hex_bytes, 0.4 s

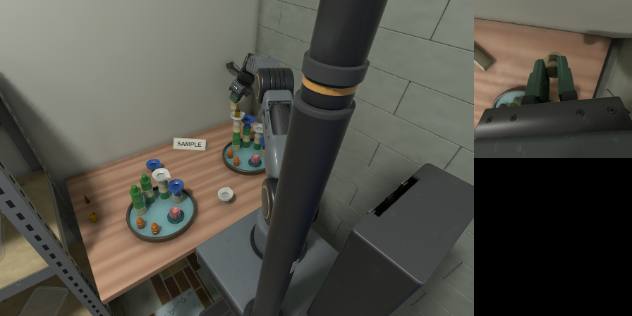R 12 545 1054, -34 90 27, 61 -1 79, 15. Base. Camera 704, 2 65 76, 100 -4 0

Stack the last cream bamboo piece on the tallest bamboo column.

9FB7C03DA800800800E72800800800
